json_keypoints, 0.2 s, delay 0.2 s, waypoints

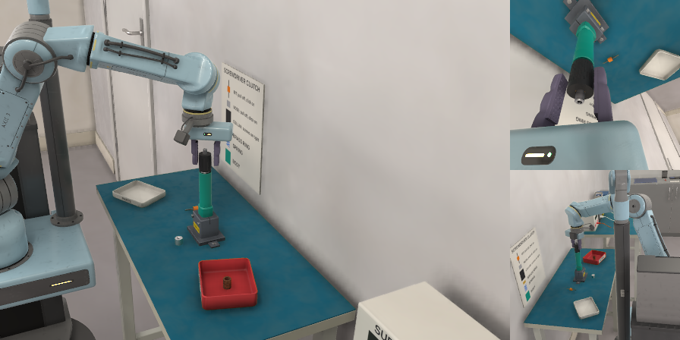R 294 451 201, -1 -1 -100, -49 -87 1, 37. Base. Camera 1323 72 669, -81 42 -41, 44 90 3
{"arm": {"points": [295.4, 451.6, 321.4, 307.6, 475.7, 201.1, 280.1, 426.2, 201.7]}, "base": [0.0, 0.0, 0.000]}

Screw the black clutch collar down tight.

{"arm": {"points": [311.0, 451.1, 321.1, 295.3, 474.9, 201.2, 324.9, 426.6, 201.1]}, "base": [-0.2, 0.0, 0.000]}
